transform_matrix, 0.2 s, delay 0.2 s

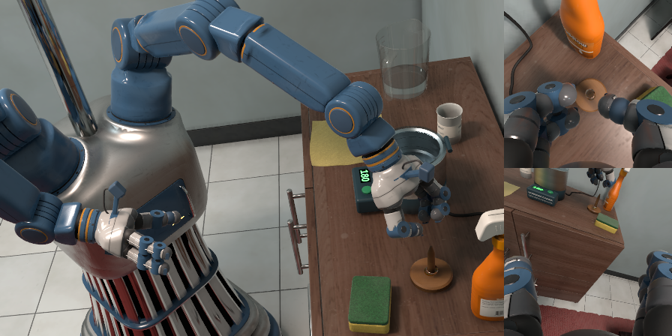R 427 -100 128, 70 64 -33, 72 -64 27, 115, tips 0 -72 116, 15 70 117, -15 70 117. L 756 191 128, 58 1 -82, 2 -100 0, 19, tips 0 21 108, 15 -20 109, -15 -20 110. Camera 1212 -428 940, -63 43 -65, 68 71 -18
right matrix: 0.036 0.716 0.698 0.427 0.422 -0.644 0.639 -0.100 0.906 0.271 -0.325 0.128; gripper: 0.115; thumb: 0.000 -0.072 0.116; index: 0.015 0.070 0.117; middle: -0.015 0.070 0.117
left matrix: 0.816 0.020 0.578 0.756 0.019 -1.000 0.008 0.191 0.578 0.004 -0.816 0.128; gripper: 0.019; thumb: 0.000 0.021 0.108; index: 0.015 -0.020 0.109; middle: -0.015 -0.020 0.110

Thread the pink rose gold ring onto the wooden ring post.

right matrix: 0.036 0.715 0.698 0.427 0.422 -0.644 0.638 -0.100 0.906 0.272 -0.325 0.128
left matrix: 0.668 0.028 0.743 0.694 0.020 -1.000 0.020 0.190 0.744 0.002 -0.668 0.155; middle: -0.015 -0.021 0.110
